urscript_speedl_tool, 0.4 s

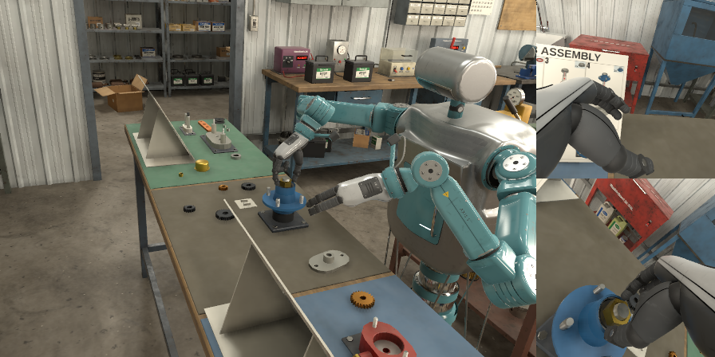R 81 518 1180, 0 100 0, -89 0 -46, 27, tips 13 17 125, 16 76 126, 6 43 71. L 152 423 856, -47 64 61, 79 0 61, 70, tips 15 -4 125, 21 -90 126, 4 -90 125. Base. Camera 657, 2 40 92, 100 -6 0

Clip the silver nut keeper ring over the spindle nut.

speedl(in_tool([-0.002, -0.001, -0.035, 0.00, 0.00, 0.00]), a=5) # right
rq_move(180) # right
set_thumb([0.004, -0.004, 0.000]) # right
set_index([-0.001, 0.006, 0.000]) # right
set_middle([0.000, 0.000, 0.002]) # right
speedl(in_tool([0.000, 0.000, 0.000, 0.00, 0.00, 0.00]), a=5) # left
rq_move(67) # left
set_thumb([0.000, 0.000, 0.000]) # left
set_index([0.000, 0.000, 0.000]) # left
set_middle([0.000, 0.000, 0.000]) # left
set_base([0.000, 0.000, 0.000])
